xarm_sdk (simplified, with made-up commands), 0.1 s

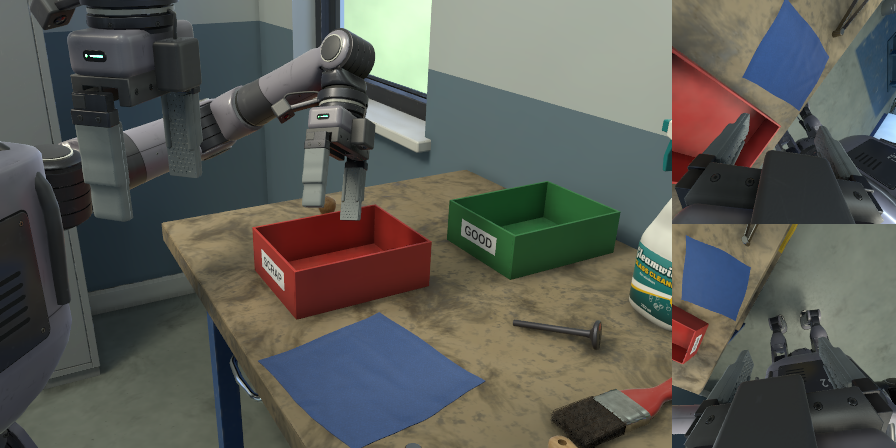R 337 57 305, 0 0 -100, 0 -100 0, 94. L 375 399 160, 8 -51 -86, -20 -85 49, 94. Camera 644 -379 485, -30 87 -39, 95 32 0
right.set_servo_cartesian([336.5, 57.0, 304.6, 180.0, 0.0, 0.0])
right.set_gripper_position(850)
left.set_servo_cartesian([374.6, 399.0, 160.1, 150.2, -9.7, -7.8])
left.set_gripper_position(850)

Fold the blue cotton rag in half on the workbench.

right.set_servo_cartesian([336.5, 56.5, 304.5, 180.0, 0.1, 0.0])
left.set_servo_cartesian([392.9, 386.4, 158.6, 154.5, -9.0, -13.5])
